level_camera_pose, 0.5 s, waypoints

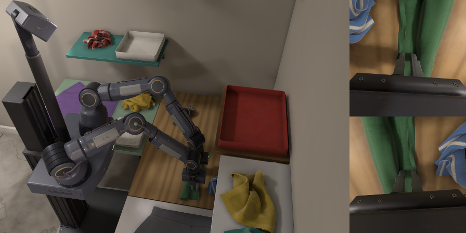R 73 1390 914, 8 100 -2, 97 -8 -22, 13. L 95 1390 1026, 8 100 -2, -97 8 22, 12. Base. Camera 2154, -1 70 72, 100 2 0
R518848479508600498597492478013 L524848507508600498403508522012 B500500500

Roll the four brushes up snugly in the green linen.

R519848478507600498597493478020 L525848506507600498403508522020
